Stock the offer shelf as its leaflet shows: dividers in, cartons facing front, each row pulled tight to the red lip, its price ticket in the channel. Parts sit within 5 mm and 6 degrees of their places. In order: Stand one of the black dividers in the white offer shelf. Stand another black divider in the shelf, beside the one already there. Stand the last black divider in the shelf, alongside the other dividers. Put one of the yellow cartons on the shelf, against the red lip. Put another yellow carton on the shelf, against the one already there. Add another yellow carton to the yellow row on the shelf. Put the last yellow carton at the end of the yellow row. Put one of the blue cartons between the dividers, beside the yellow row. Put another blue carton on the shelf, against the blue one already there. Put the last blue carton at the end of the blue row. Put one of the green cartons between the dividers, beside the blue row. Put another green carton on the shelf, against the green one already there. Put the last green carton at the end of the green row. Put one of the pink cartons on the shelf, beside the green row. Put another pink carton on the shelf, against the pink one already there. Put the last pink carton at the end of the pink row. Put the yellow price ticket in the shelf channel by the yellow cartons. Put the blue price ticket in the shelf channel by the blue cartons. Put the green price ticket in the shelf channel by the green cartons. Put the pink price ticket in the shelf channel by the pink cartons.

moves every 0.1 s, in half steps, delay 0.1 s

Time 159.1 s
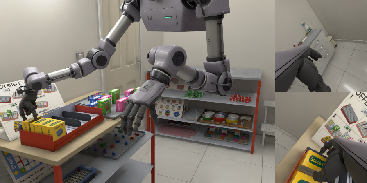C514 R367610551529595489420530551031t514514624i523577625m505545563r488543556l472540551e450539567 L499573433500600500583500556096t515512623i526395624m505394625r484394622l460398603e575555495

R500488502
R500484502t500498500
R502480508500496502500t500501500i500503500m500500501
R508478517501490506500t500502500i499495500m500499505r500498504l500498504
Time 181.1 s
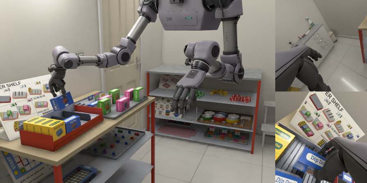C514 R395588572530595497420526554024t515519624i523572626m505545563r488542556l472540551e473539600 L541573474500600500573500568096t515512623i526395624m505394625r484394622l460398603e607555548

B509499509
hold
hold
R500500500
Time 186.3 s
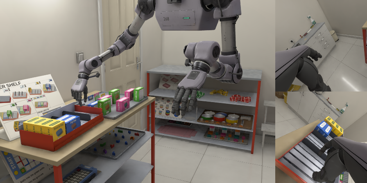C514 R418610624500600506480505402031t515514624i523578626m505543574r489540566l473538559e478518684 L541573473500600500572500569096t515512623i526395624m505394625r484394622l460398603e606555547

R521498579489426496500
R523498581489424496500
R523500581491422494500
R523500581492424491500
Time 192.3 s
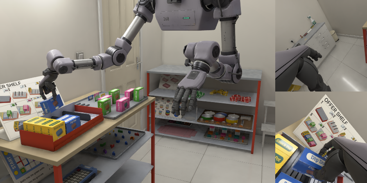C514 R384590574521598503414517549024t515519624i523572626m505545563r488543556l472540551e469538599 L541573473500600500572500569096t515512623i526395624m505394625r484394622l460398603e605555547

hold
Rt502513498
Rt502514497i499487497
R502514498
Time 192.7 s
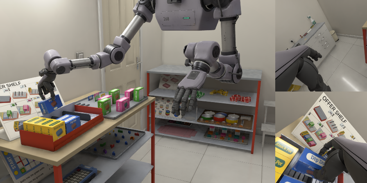C514 R384590573521598502417517553024t515519624i523572626m505545563r488543556l472540551e467537597 L541573473500600500572500569096t515512623i526395624m505394625r484394622l460398603e606555547

R507536494500502500500
R511552494t502515497i499486497
R509558492502502498500t503516497i499485496
R506546491
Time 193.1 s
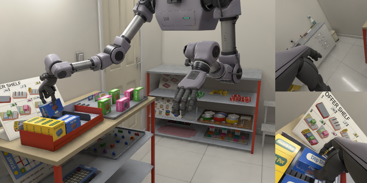C514 R385598572521598502417517554024t514519624i523572626m505545563r488543556l472540551e468536594 L541573473500600500572500569096t515512623i526395624m505394625r484394622l460398603e606555547

R501526487
R503528495495500503500
R506540507487500507500
R511548514485500507500t502517496i498484496
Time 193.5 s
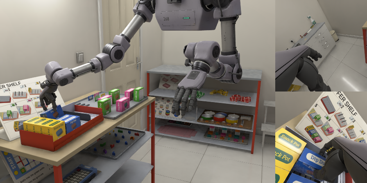C514 R386606570521598500417518553024t515519624i523572625m505545563r488543556l472540551e469537594 L541573473500600500572500569096t515512623i526395624m505394625r484394622l460398603e606555547

R512542510487502507500t502516497i499486497
R508526500t501507499i499493499
R506512499496500501500t501500500i500500499
Rt501499500i500501500
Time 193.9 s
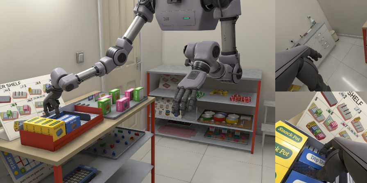C514 R388614571518598493417519553024t514519624i523573626m505545563r488543556l472540551e471540597 L541573473500600500572500569096t515512623i526395624m505394625r484394622l460398603e606555547

Rt501499500
Rt500499500
Rt500498500i500501500
Rt500496500i500503500
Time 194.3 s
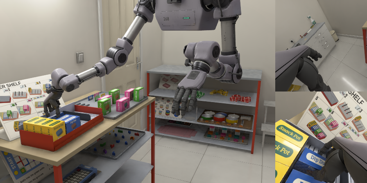C514 R388614571518598492417519552027t515517624i523574626m505545563r488543556l472540551e472540598 L541573473500600500572500569096t515512623i526395624m505394625r484394622l460398603e606555547

hold
Rt500496500
R500496498
R502492498
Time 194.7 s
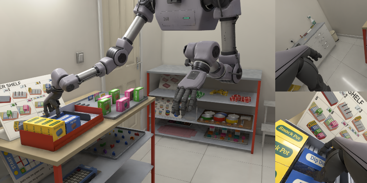C514 R388614572518598492417519552031t515515624i523577626m505545563r488543556l472540551e471540598 L541573473500600500572500569096t515512623i526395624m505394625r484394622l460398603e606555547

R502486500t500497500
R502482502
R505478513500500502500t500495500i500504500m500499505r500498504l500499504
R512478528t500498500m500499506r500497506
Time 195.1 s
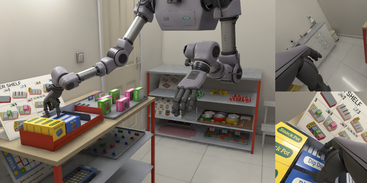C514 R388610571517598492417519552034t515512624i523577626m505545563r488543556l472540551e473542600 L541573473500600500572500569096t515512623i526395624m505394625r484394622l460398603e606555547

R524486558503500504500m500501507r500498508l500499505
R536492582503502505500t500501500i500502500m500500506l500499505
R543498599504502507500m500500505r500500504
R544498605504502507500m500499504l500499503
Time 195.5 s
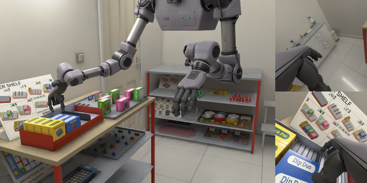C514 R393607582514599494417516553037t515510624i524581626m505544570r489540563l473538556e479547611 L541573473500600500572500569096t515512623i526395624m505394625r484394622l460398603e606555547

R544498603504500507500
R542496602504500507500r500500501
R544498603504502507500
R544498603504502507500
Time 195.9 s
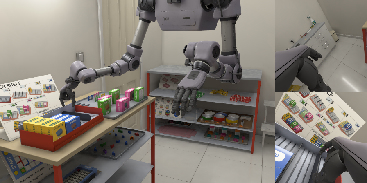C514 R403606608507600496416508554036t515511624i524582626m505543574r489540566l473538559e492551642 L541573473500600500572500569096t515512623i526395624m505394625r484394622l460398603e606555547

R543498599504502507500
R544498601506502507500
R536498582503500505500
R527498562501500504500
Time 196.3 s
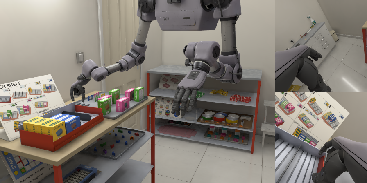C514 R411606627502600499417502555036t515511624i524582626m505543574r489540566l473538559e498546660 L541573473500600500572500569096t515512623i526395624m505394625r484394622l460398603e606555547

R516498538
hold
hold
R500500498502500500500
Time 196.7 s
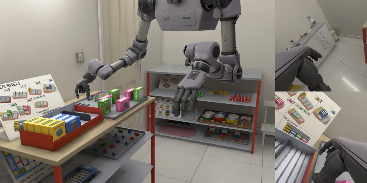C514 R414606636500600499417500555036t515511624i524582626m505543574r489540566l473538559e500540671 L541573473500600500572500569096t515512623i526395624m505394625r484394622l460398603e606555547

hold
hold
hold
B494501500
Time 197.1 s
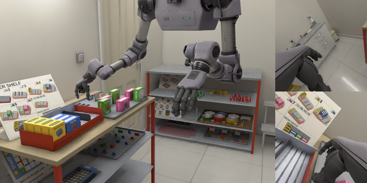C514 R414606635500600500417500555036t515511624i524582626m505543574r489540566l473538559e500541670 L541573473500600500572500569096t515512623i526395624m505394625r484394622l460398603e606555547

B482504500
B467508500
B454511501
B447513501
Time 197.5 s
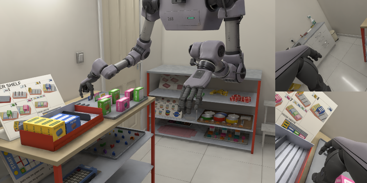C514 R425606641500600500417500555036t515511624i524582626m505543574r489540566l473538559e511541676 L552573479500600500572500569096t515512623i526395624m505394625r484394622l460398603e616555553

B445513501
B452512501
B462509501
B477506501
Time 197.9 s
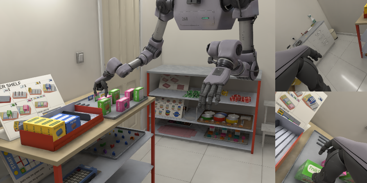C514 R443606651500600500416500555036t515511624i524582626m505543574r489540566l473538559e526541685 L570573490500600500572500569096t515512623i526395624m505394625r484394622l460398603e632555562

hold
hold
hold
hold
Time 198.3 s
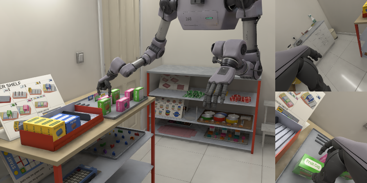C514 R445606653500600500416500555036t515511624i524582626m505543574r489540566l473538559e531541688 L573573491500600500572500569096t515512623i526395624m505394625r484394622l460398603e637555566

hold
hold
R500518500
R500538500
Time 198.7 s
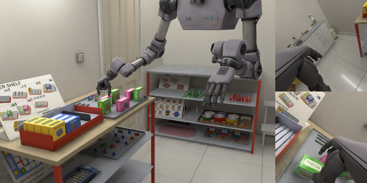C514 R445606653500600500416500555036t515511624i524582626m505543574r489540566l473538559e531541688 L573573491500600500572500569096t515512623i526395624m505394625r484394622l460398603e637555565

R500546500500502500500
R500540500t500501500i500498500
R500524500t500505500i499495500
R500512500t500508500i499492500
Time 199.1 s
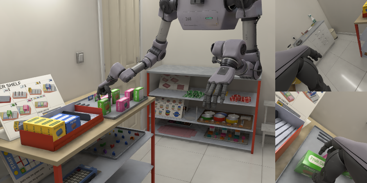C514 R445615653500600500417500556034t515512624i523580626m505543574r489540566l473538559e533545682 L573573491500600500572500569096t515512623i526395624m505394625r484394622l460398603e637555565

R498506502t500510500i499495500
Rt500503500i499495500
R502502500t500502500i500499500
Rt500503500i499493499m500500499
Rt501510498i499488497m500500497r500500497l500500498
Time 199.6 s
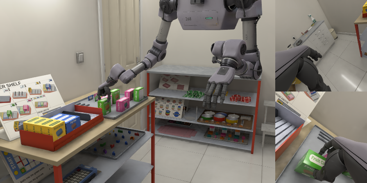C514 R445616653500600500417500556026t515518624i523575626m505543574r489540566l473538559e533545682 L573573491500600500572500569096t515512623i526395624m505394625r484394622l460398603e637555565

Rt502516497i499482496
Ri499484496m500500497r500500497l500500497
Rt502518496i499483496m500500497r500500497
R498500498m500500497r500500497l500500498
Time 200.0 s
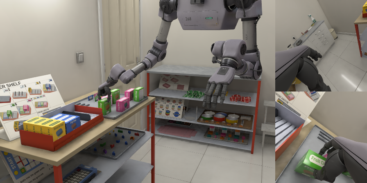C514 R445616653500600500417500556023t514519624i523572625m505543571r489540563l473538557e533545682 L573573491500600500572500569096t515512623i526395624m505394625r484394622l460398603e637555565

Rm500500497r500500497l500500498
Rm500500497r500501497l500500498
hold
Rm500500497r500501497l500501498
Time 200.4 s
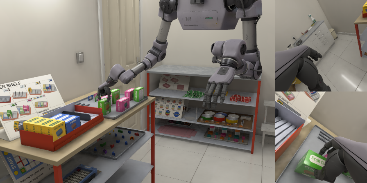C514 R445616653500600500417500556022t514520624i523572625m505543567r489540559l473538554e533545681 L573573491500600500572500569096t515512623i526395624m505394625r484394622l460398603e637555565

hold
R500488500
R500466500t504516497m500501498r500501499l500501499
R497438496
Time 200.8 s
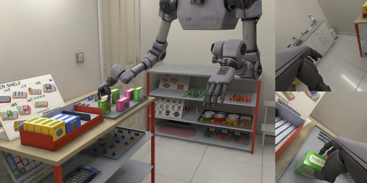C514 R445615653500600500417500556022t514520624i523572625m505543565r488541557l473538553e533545682 L573573491500600500572500569096t515512623i526395624m505394625r484394622l460398603e637555565

R496416491
R488412470502498498500m500501499r500501500l500501499
R478426443504498497500
R469448419504500497500
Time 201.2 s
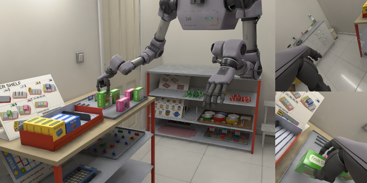C514 R443598649501600501416500555024t515520624i523572625m505545563r488543556l472540551e527542684 L573573491500600500572500569096t515512623i526395624m505394625r484394622l460398603e637555565

R466472405505500497500
R462484398505498497500
R462490398505498497500
R461490400505498497500
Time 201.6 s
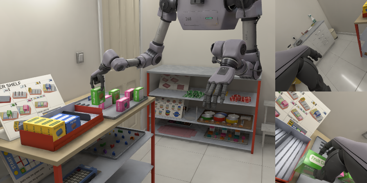C514 R436592628503600504416500554024t515520624i523572625m505545562r488543556l472540551e522551657 L573573491500600500572500569096t515512623i526395624m505394625r484394622l460398603e637555566

R462492398505498497500
R462492398504498497500
R463492401504498499500
R461490400506498499500
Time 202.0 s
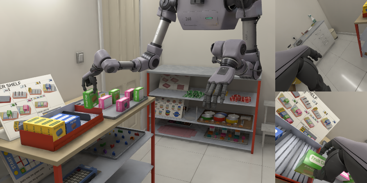C514 R430590610505600508415500553024t515520624i523572625m505545562r488543556l472540551e517551637 L573573491500600500572500569096t515512623i526395624m505394625r484394622l460398603e637555566

R463490401505498497500
R468490415
R476492434502498500500
R486498460
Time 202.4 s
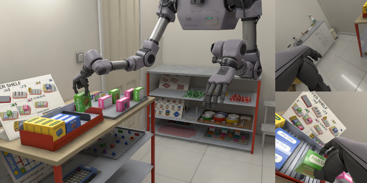C514 R421588588507599511415500552024t515520624i523572625m505545562r488543556l472540551e508542612 L573573491500600500572500569096t515512623i526395624m505394625r484394622l460398603e637555566

R494498483
hold
hold
hold
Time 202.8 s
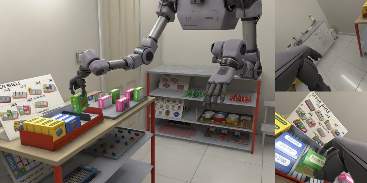C514 R420588584507599512415500552024t515520624i523572625m505545562r488543556l472540551e507540610 L573573491500600500572500569096t515512623i526395624m505394625r484394622l460398603e637555565

R498516500502502498500
R500530500
R502538498
R504538497
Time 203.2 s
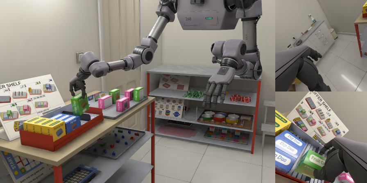C514 R420592584508599513415500553024t515520624i523572625m505545562r488543556l472540551e507540609 L573573491500600500572500569096t515512623i526395624m505394625r484394622l460398603e637555565

R499530494500502500500
R496524493498502500500
R500530502491500504500
R510542516483500508500
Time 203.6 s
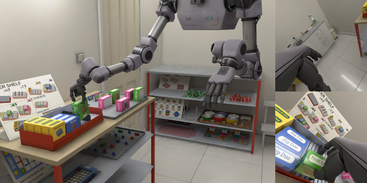C514 R420598583508599511415501553024t515520624i523572625m505545562r488543556l472540551e506539609 L573573491500600500572500569096t515512623i526395624m505394625r484394622l460398603e637555565

R514546519483500508500
R513538512487500507500t502513498i499487497
R507520503t501504499i500496499
R505508503t500499500i500501500
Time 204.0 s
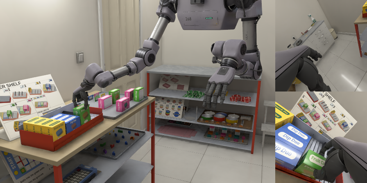C514 R423607586503600501415502553024t515520624i523572625m505545562r488543556l472540551e511544615 L573573491500600500572500569096t515512623i526395624m505394625r484394622l460398603e637555565

R502502500
Ri500501500
Rt500499500i500501500
Rt500497500i500503500
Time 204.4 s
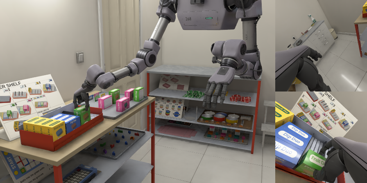C514 R423608585503600501415502553027t514518624i523574625m505545562r488543556l472540551e511544615 L573573491500600500572500569096t515512623i526395624m505394625r484394622l460398603e637555565

Rt500496500i500503500
Rt500498500m500500501r500500501l500500501
Rm500499505r500498505l500499504
R500494500m500498507r500499505l501498505
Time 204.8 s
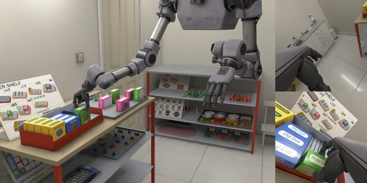C514 R423608586503600501415502553032t514515624i523577625m505545562r488543556l472540551e511544615 L573573491500600500572500569096t515512623i526395624m505394625r484394622l460398603e637555565

R500490500m500498507r500499505l501498506
R500486500m500500506r500499505
R500482502500498500500t500499500i500502500m500500505l500500503
R499472513500492500500t500497500i500504500r500499503l500500502
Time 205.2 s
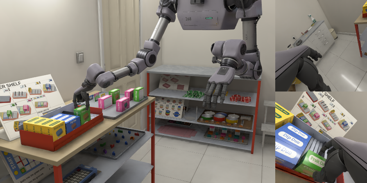C514 R423606585503600501415502553030t514515624i523577625m505543571r489541563l473538558e511545615 L573573491500600500572500569096t515512623i526395624m505394625r484394622l460398603e637555565

R498468529500484500500
R494482560498468502500
R495504583499456504500t501499500r500500501
R497522574499462504500
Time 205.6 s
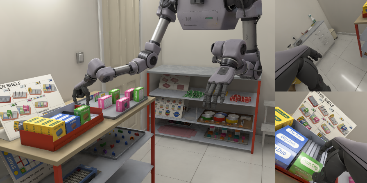C514 R422601594502600501407501538035t514512624i524581625m505543574r489540566l473538560e515550631 L573573491500600500572500569096t515512623i526395624m505394625r484394622l460398603e637555565

R498532541498478502500
R499526515498490500500
hold
hold
